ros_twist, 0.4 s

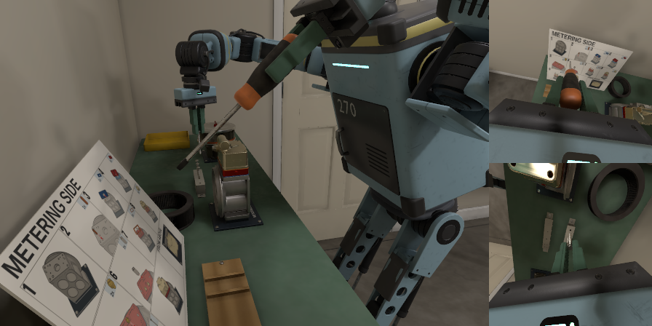R 510 -166 1056, 0 1 -100, 89 46 0, 10. L 443 364 1252, 73 0 -68, 0 -100 0, 29. Base. Camera 556 735 1276, -19 -92 -35, -98 21 -3

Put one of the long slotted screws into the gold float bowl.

right_twist: {linear: {x: -0.032, y: 0.114, z: 0.198}, angular: {x: 0.00, y: -0.01, z: -0.28}}
right_gripper: {position: 0.000}
left_twist: {linear: {x: 0.000, y: 0.000, z: 0.000}, angular: {x: 0.00, y: 0.00, z: 0.00}}
left_gripper: {position: 0.011}
cmd_vel: {linear: {x: 0.000, y: 0.000}, angular: {z: 0.000}}
